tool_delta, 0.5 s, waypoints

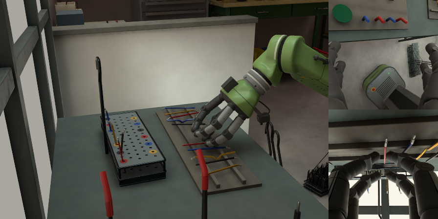R 79 355 736, -72 68 -13, 18 0 -98, 8, tips 18 -12 146, 18 12 147, -18 12 146, -18 -12 146. L 366 254 308, -49 81 33, -7 -41 91, 126, tips 18 74 147, 18 -74 147, -18 -74 147, -18 74 147. Base. Camera 394, -1 37 93, 100 3 0

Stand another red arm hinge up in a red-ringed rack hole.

R502500502495500496501t500500500i500500500m500500500r500499500 L500500500 B500500500
